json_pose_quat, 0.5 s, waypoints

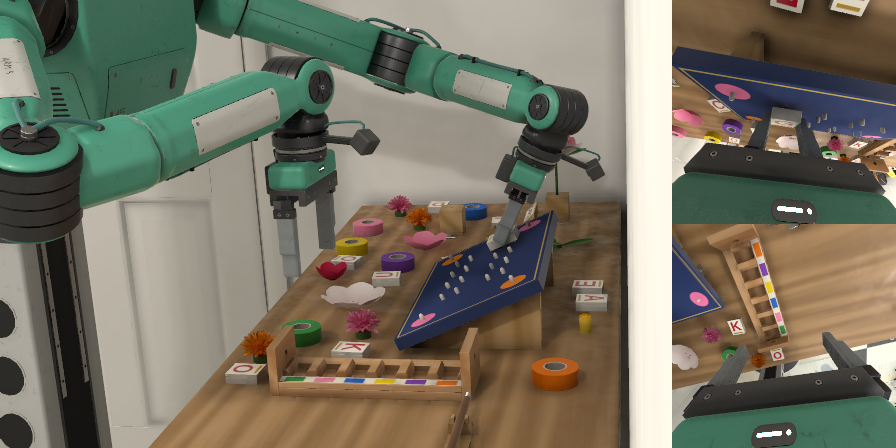R 458 -203 197, 0 0 -100, 0 -100 0, 110. L 609 229 109, -42 -2 -91, 8 -100 -2, 37. Base. Camera 972 -1443 578, -35 90 -25, 94 34 -8
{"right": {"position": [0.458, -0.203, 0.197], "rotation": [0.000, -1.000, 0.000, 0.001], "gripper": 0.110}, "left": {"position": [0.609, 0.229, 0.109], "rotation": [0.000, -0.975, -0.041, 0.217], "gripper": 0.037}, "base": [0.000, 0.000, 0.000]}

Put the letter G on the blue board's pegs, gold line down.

{"right": {"position": [0.458, -0.202, 0.197], "rotation": [0.001, -1.000, 0.000, 0.001]}, "left": {"position": [0.611, 0.229, 0.103], "rotation": [-0.001, -0.975, -0.041, 0.217], "gripper": 0.028}}
